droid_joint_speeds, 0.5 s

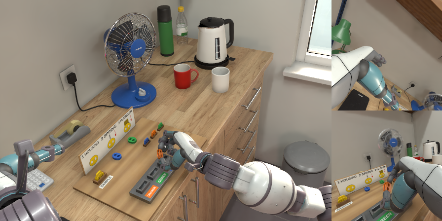R joints 34 10 -21 121 -42 -74 90, 743 -178 82, 80 6 -60, 37 -84 40, 16, tips 24 32 133, 26 83 135, 9 54 86. L joints 75 34 -5 104 60 -76 73, 814 241 456, 31 -87 -37, -94 -34 1, 119, tips 21 13 152, 30 -130 154, 6 -130 154. Torso joints 479. Camera 357 549 873, 35 -72 -60, -92 -38 -8

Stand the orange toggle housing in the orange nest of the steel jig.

[0.29, -0.24, -0.28, -0.39, -0.42, -0.68, 1.04, 0.88, 0.000, 0.000, 0.000, 0.000, 0.000, 0.000, 0.000, 0.000, 0.000, 0.00, 0.00, 0.00, 0.00, 0.00, 0.00, 0.00, 0.00, 0.000, 0.000, 0.000, 0.000, 0.000, 0.000, 0.000, 0.000, 0.000, 0.000]
